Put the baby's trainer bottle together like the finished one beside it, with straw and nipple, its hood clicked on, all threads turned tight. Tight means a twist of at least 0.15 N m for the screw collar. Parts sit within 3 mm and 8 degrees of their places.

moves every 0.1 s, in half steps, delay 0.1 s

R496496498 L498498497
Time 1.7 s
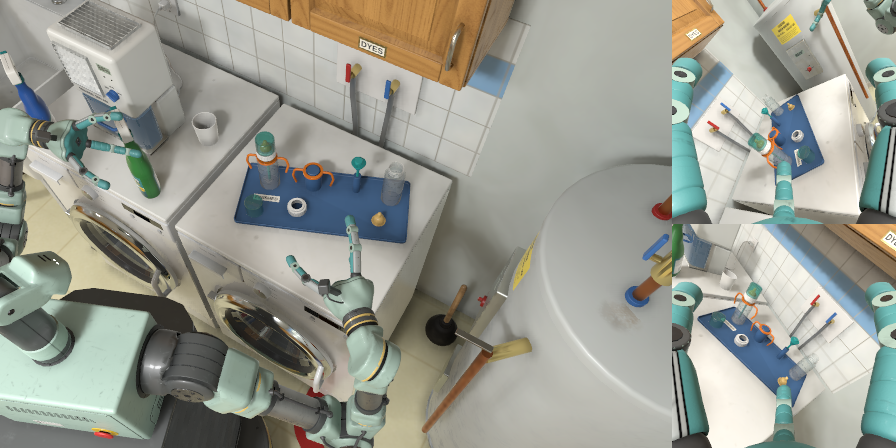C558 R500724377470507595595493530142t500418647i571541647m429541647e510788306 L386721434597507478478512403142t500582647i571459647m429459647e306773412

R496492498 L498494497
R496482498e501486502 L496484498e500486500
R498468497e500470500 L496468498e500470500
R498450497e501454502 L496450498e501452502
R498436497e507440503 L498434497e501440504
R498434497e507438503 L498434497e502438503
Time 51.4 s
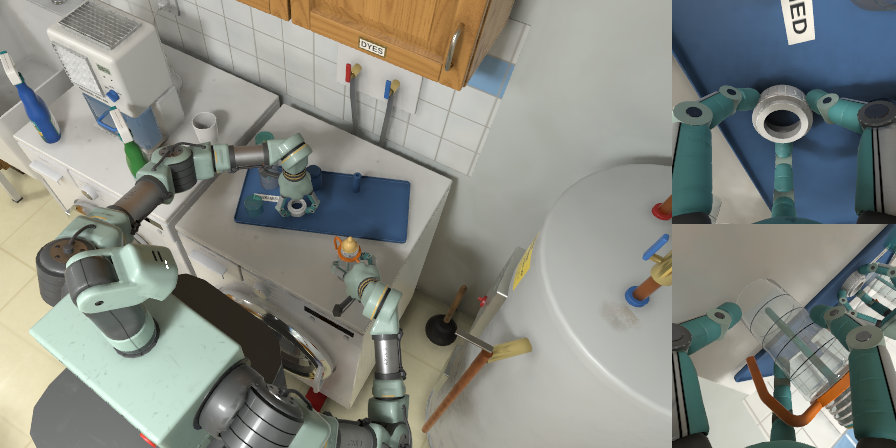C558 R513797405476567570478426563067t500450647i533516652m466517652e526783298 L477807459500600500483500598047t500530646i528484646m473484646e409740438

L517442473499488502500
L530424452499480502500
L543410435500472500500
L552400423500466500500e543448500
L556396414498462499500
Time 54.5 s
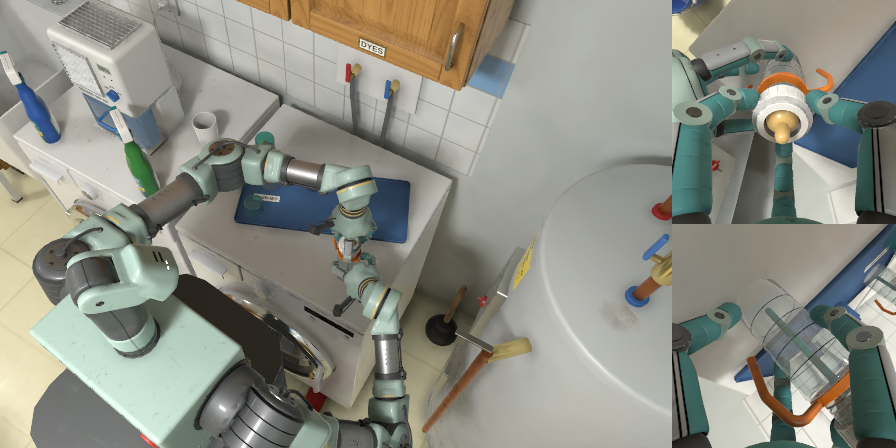C558 R513797405476567570478426563067t500450647i533516652m466517652e526783298 L511775409500600500421500561047t500530646i527484646m473484646e442721426

L497502501500584500500e504482500
L497502501500610500500
L499502502500628500500
L499502502500636500500
L499502502500640500500
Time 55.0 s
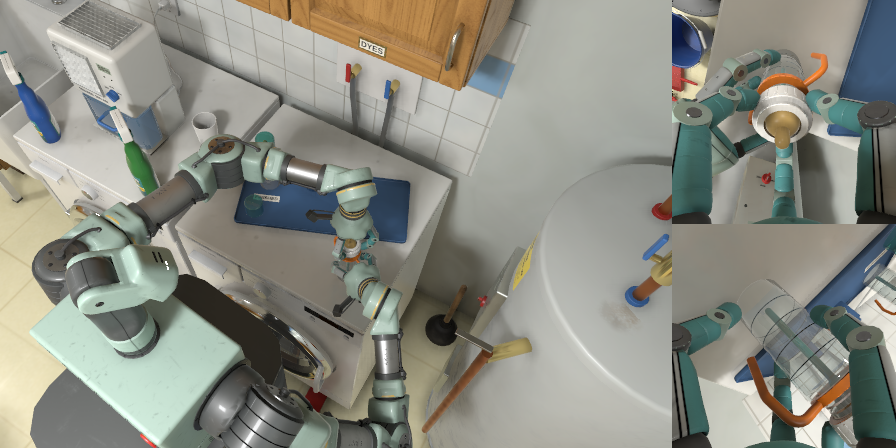C558 R513797405476567570478426563067t500450647i533516652m466517652e526783298 L511775409500600500473500596046t500530646i527484646m472484646e443716426

L500502500500640500500
L500502500500640500500e507482495
Re500500504 L498502499500640500500
L498502499500640500500i473517486m529515486
L498502499501638498500
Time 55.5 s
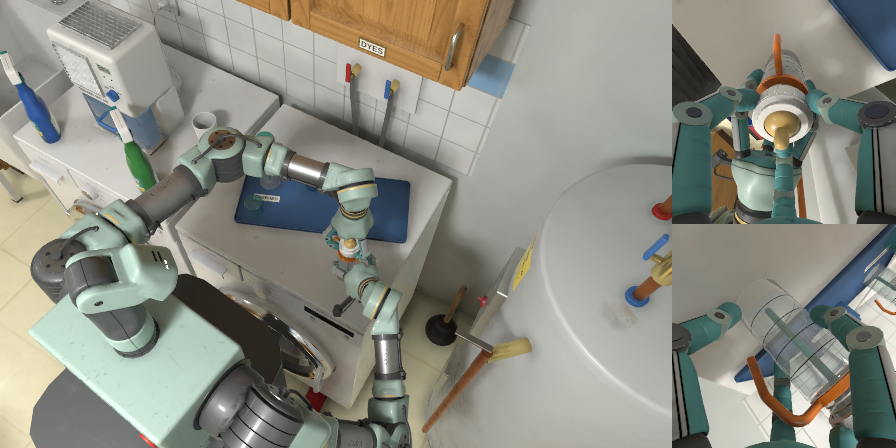C558 R513797405476567570478426563067t500450647i533516652m466517652e526783298 L511775409500600500564501577046t500530646i527484646m472484646e443712426

L499500497500638500500
L498502499500638500500
L496502498500640500500
L496500498500640500500
L496500498501640498500
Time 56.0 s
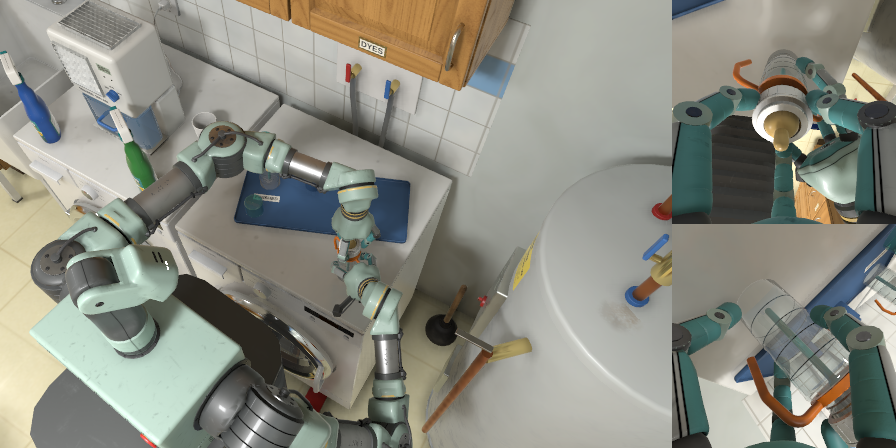C558 R513797405476567570478426563067t500450647i533516652m466517652e526783298 L512775409500600500600500502046t500530646i527484646m473484646e444708425

L496502498500640500500
L496500498500640500500
L496502498500640500500
L496500498500638500500
L496500498500638500500
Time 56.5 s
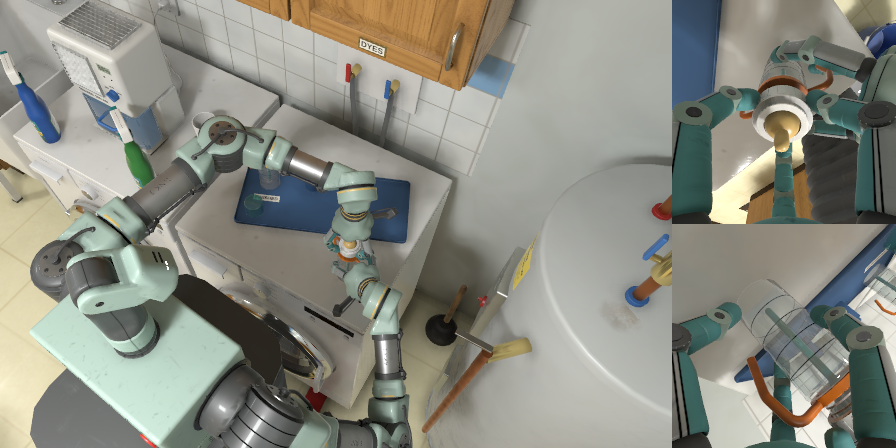C558 R513797405476567570478426563067t500450647i533516652m466517652e526783298 L511776409500600500551500414046t500530646i528484646m473484646e444702425

L496500500500640500500
L496500500500640500500
L496500500500640500500
L496500500500636500500e501496498
L496500500498620499500
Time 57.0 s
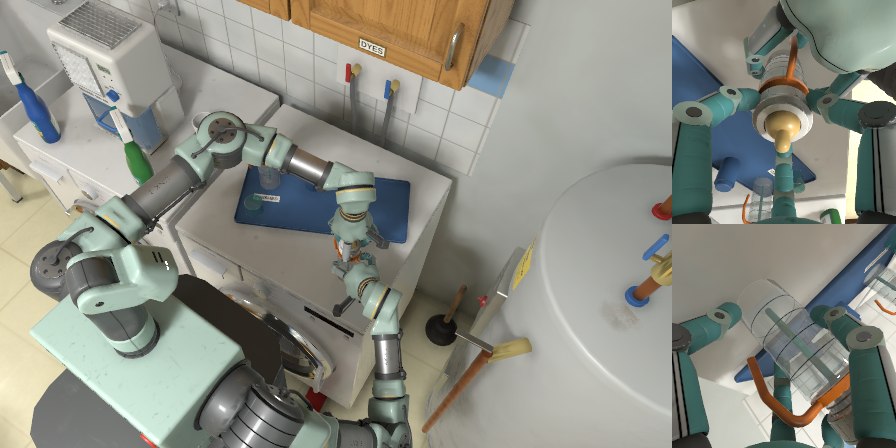C558 R513797405476567570478426563067t500450647i533516652m466517652e526783298 L511776409500600501459500409046t500530646i528484646m473484646e444699424

L496500500498598499500
L496500500500564500500
L496500500500536500500
L496500498500514500500
hold
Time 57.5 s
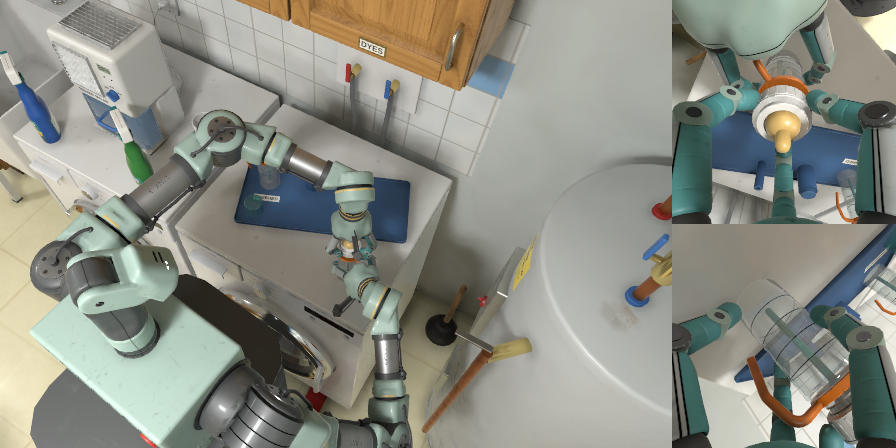C558 R513797405476567570478426563067t500450647i533516652m466517652e526783298 L511776409500600500418500442046t500530646i528484646m473484646e444699424

hold
Lt500484494i479513490m522512490
L497498501t500495499i492505498m508504498
Lt500501500i501500500m499500500
Lt500502500i502499500m499499500
Lt500503500i502499500m498499500
L498498499500494500500t500504500i503498500m497498500
L498498499500474500500t500506500i504498500m495497500
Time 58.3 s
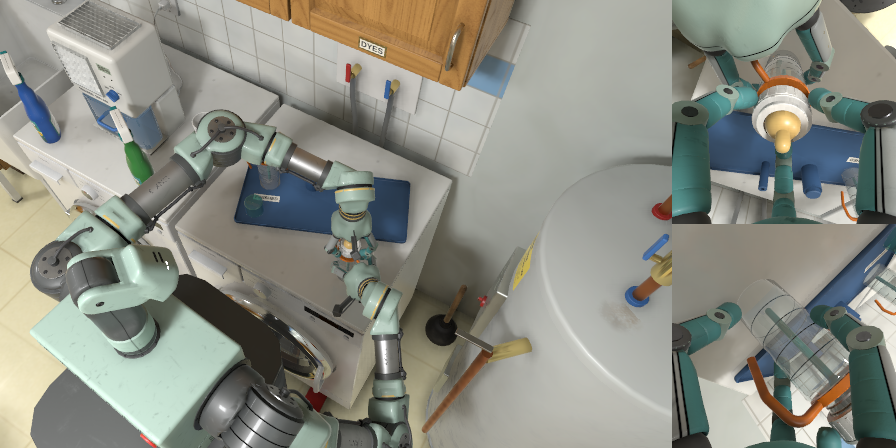C558 R513797405476567570478426563067t500450647i533516652m466517652e526783298 L511776409500600500418500443054t500534646i531482646m470482646e444699424

L498498499500448500500m496498500
L497498501500412500500
L499498502500384500500
L499498502500364500500
L497498501500354500500
